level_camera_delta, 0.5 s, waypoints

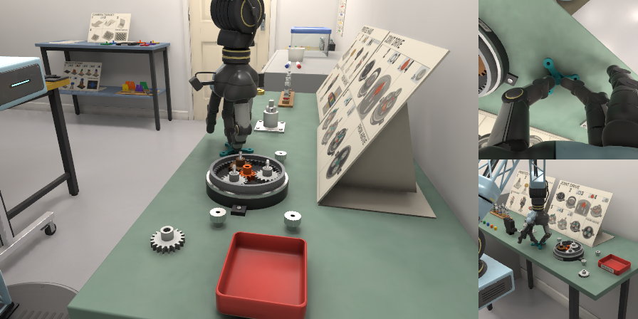R -9 279 755, -2 100 4, -35 -4 94, 8, tips 0 -17 175, 30 97 175, 0 14 177, -30 96 176. Camera 313, 0 40 92, 100 -1 0

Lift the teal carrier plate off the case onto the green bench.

R500504500500500500492t500505498i500498501m500493497r500499501
